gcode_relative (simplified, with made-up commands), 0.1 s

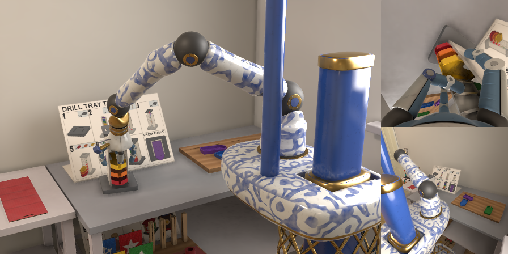R 436 407 104, 32 -7 -94, 92 -21 33, 73, tips 0 28 103, 46 25 147, -46 25 147. Base. Camera -951 909 688, 83 -47 -29, -50 -87 -2

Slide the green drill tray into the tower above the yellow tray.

G91 G1 X0.0 Y0.0 Z0.0 A0.0 B0.0 C0.0 S66.4
M100 (index) -1.5 0.1 -0.1
